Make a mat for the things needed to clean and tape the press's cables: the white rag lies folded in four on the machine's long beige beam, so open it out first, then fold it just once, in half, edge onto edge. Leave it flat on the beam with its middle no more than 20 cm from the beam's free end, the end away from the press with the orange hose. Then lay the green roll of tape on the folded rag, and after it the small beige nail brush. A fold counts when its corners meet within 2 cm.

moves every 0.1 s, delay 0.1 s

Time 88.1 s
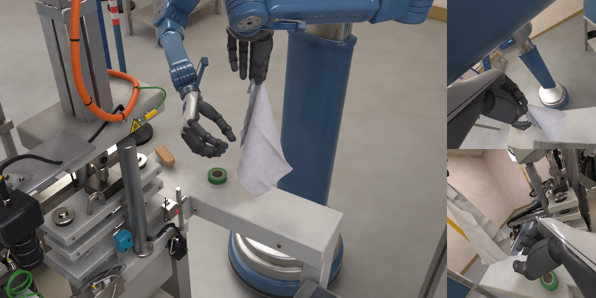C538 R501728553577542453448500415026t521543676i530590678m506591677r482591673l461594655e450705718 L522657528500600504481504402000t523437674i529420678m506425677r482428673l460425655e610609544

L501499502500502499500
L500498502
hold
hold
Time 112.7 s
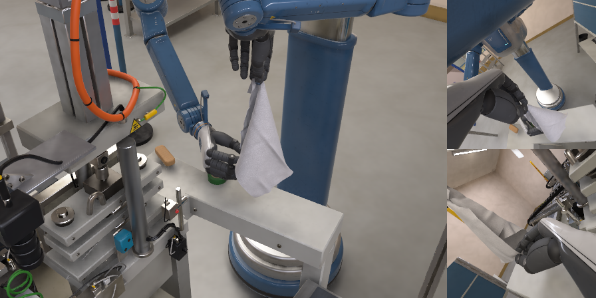C538 R519733538592508462461500408000t522561675i530578677m506571677r482571673l461574655e439667671 L522657528501600504476504403000t523437674i529420678m506425677r482428673l460425655e609606544

hold
hold
hold
hold
R493495508502500504500 L501499502500495500500e496495501
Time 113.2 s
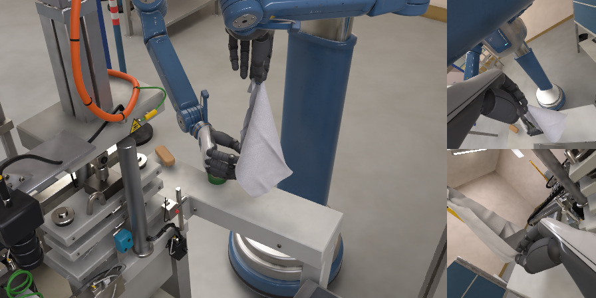C538 R519733539592509462462500408000t522561675i530578677m506571677r482571673l461574655e439667671 L522657528501600504476504403000t523437674i529420678m506425677r482428673l460425655e609606544

R486492513503500508500 L502500502500489500500e504490501
R481488515504500510500 L503501502499486500500
R482487516504500511500 L502502502499486501500
R481484515504500511500 L503503501500485501500
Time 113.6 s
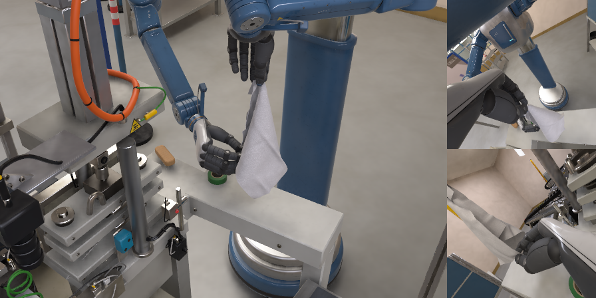C538 R515732542591519462461500408000t522561675i530578677m506571677r482571673l461574655e432663676 L523658527501600503488504401000t523437674i529420678m506425677r482428673l460425655e613603544

R483484515504499511500 L503504501500484501500e511503499
R487484513503499510500 L503505500500486501500
R490486511503499508500 L502504501500489501500
R492488510503500507500e493498512 L502503501501490501500
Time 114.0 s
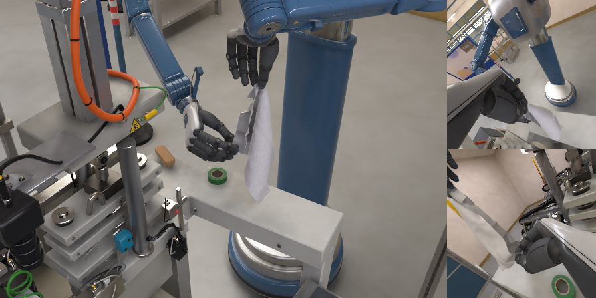C538 R507726547586535464461499408000t522561674i530578677m506571677r482571673l461574655e424658687 L524660527500600503510503400000t522437674i529420678m506425677r482428673l460425655e620603544

R498486509502499506500e498511515 L502503502500491501500
R503487510501498504500e506529521 L502503502500493501500
R500486508500499505500e512542527 L501502502500494501500e500509499
R494490509501502505500 L501502502500494500500
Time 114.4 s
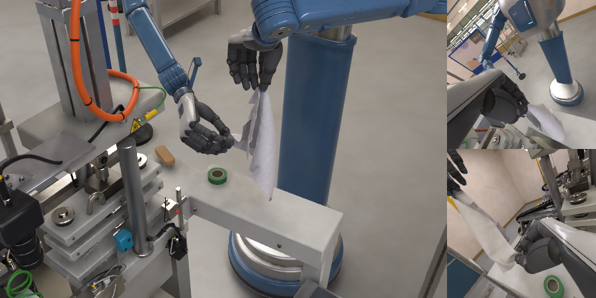C538 R504723550584543467464499407000t522561674i530578678m506571677r482571673l461574655e423664696 L524662527500600503522503403000t522437674i529420678m506425677r482428673l460425655e625605544

R497489509501501504500 L501501503500494500500
R497490507501501504500 L501502503500495501500
R496490506501500504500 L501503501500494501500
R493483509503500507500 L501506501500489500500
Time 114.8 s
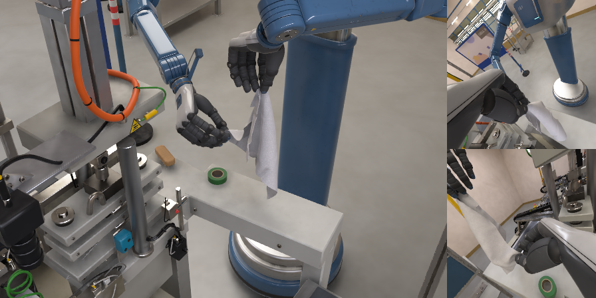C538 R500719552579551466462498408000t522561674i530578678m506571677r482571673l461574655e426674704 L525663527499600503530504405000t522437674i529420678m506425677r482428673l460425655e629607544

R489472512504500511500 L502510501500484500500
R487467514505499514500 L503513502500481501500
R488465514505499514500 L503513503500481501500
R489462512506499515500 L502513503500481501500
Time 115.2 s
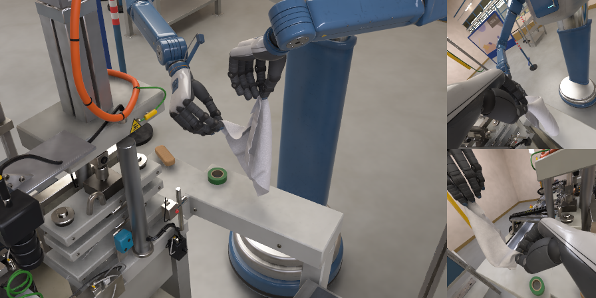C538 R495711556571563469461498408000t522561674i530578678m506571677r482571673l461574655e422670708 L525668526499600503549503413000t522437674i529420678m506425677r482428673l460425655e636609544

R490462511506499515500e492479490 L502515503499480501500e519505503
R491461509506499515500e488463484 L501516503499480501500e519504503
R493462509506499515500e487455480 L500516504500480501500e518505503
R492458507506499515500 L499517504500480502500e517506504
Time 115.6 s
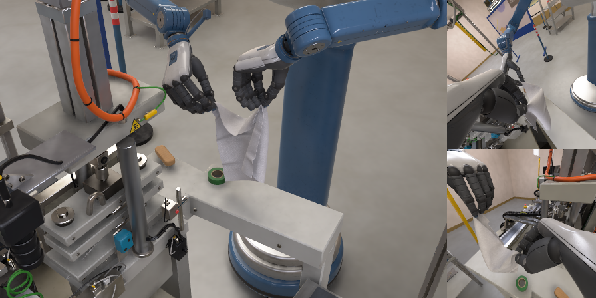C538 R490697560556579474461497408000t523561674i530578678m506571676r482571673l461574655e417659705 L526674527499600502572503430000t522437674i529420678m506425677r482428673l461425655e646611546

R495460507507498514500i498483493 L499518505499481502500e516506503
R498459505506498514500t503528488 L498518505499481501500e513505503
R500460505506499514500 L498518506499481501500e510504502
R500461504506499514500 L497518506500482501500e508503502
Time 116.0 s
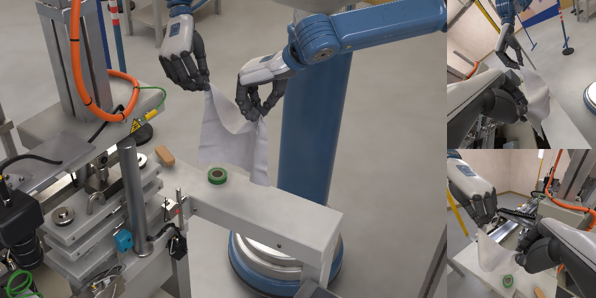C538 R486681562539590481462496408000t522562674i530578678m506571676r482571673l461574655e413641698 L525682528498600502588503453000t522437674i529420678m506425677r482428673l460425655e654612548

R501460502506499514500l500499500 L497517506499483501500e506502501
R503462501506499514500 L495517507499483501500e503501500
R504464500506499513500 L495516508499483501500
R505465499505499512500 L495515507499484501500
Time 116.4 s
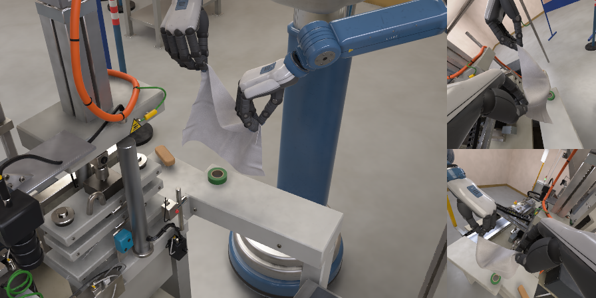C538 R486666563521597487463496407000t523562675i530579678m506571676r482571673l461573655e415626688 L523690529498600501597503478000t522437674i529420678m506425677r482428673l461425655e658612549

R506467499505499512500 L494515507499485501500
R507469498505499511500m500493497 L494515508499486501500
R507472498504500510500 L494513508499488501500e492498498
R505482500503500507500 L496508506499492501500
